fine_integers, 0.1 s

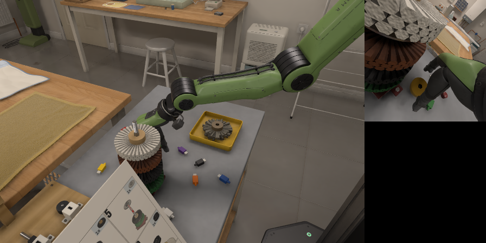R 599 -308 50, 3 -1 -100, 93 -35 3, 91, tips 15 -8 124, 23 95 127, 6 100 125, -10 40 66. Camera 604 251 594, -15 -76 -63, -98 21 -1
59854,-30791,5000,25649,17718,243,9073,1486,-818,12425,2291,9520,12732,626,9989,12539,-988,4029,6560

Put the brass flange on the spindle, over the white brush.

59754,-30812,4577,25654,17732,243,8424,1482,-413,12447,2330,9969,12533,624,9499,12531,-987,4045,6534
